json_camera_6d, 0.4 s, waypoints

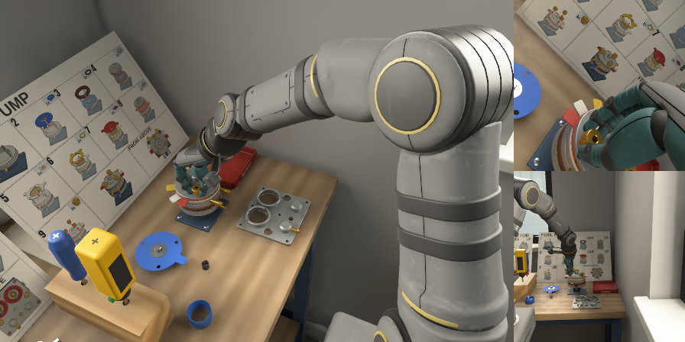R -111 33 738, 5 72 69, -87 -31 39, 11, tips 12 27 105, 20 50 106, 6 52 106. Base. Camera 638, -3 -72 -69
{"arm": {"position": [-0.111, 0.033, 0.738], "rotation": [-0.492, 0.622, -0.609, -0.869, -0.310, 0.386], "gripper": 0.011, "thumb": [0.012, 0.027, 0.105], "index": [0.020, 0.050, 0.106], "middle": [0.006, 0.052, 0.106]}, "base": [0.000, 0.000, 0.000]}

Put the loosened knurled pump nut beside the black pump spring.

{"arm": {"position": [-0.112, 0.031, 0.738], "rotation": [0.181, 0.673, -0.717, -0.983, 0.144, -0.113], "gripper": 0.000, "thumb": [0.013, 0.044, 0.099], "index": [0.018, 0.042, 0.103], "middle": [0.004, 0.044, 0.102]}, "base": [0.000, 0.000, 0.000]}
